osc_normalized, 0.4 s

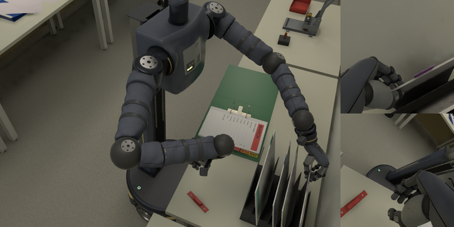R 348 -275 949, 15 15 -98, -99 -1 -15, 16, tips 15 31 124, 21 62 125, 4 63 125, -13 63 121, -27 65 109. L 693 -76 946, -1 -34 -94, -99 -10 5, 0, tips 16 -44 123, 23 -58 125, 4 -59 125, -12 -58 121, -27 -55 109. Base. Camera 650 -904 1990, -39 56 -73, 82 58 0

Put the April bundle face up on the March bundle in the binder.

[0.000, 0.000, 0.000, 0.000, 0.000, 0.000, 0.67, 0.000, 0.000, 0.000, 0.000, 0.000, 0.000, 0.000, 0.000, 0.000, 0.000, 0.000, 0.000, 0.000, 0.000, 0.000, -0.048, 0.064, 0.168, 0.034, -0.130, -0.120, 1.00, 0.000, 0.000, 0.000, 0.000, 0.000, 0.000, 0.000, 0.000, 0.000, 0.000, 0.000, 0.000, 0.000, 0.000, 0.000, 0.000, 0.000, 0.000]
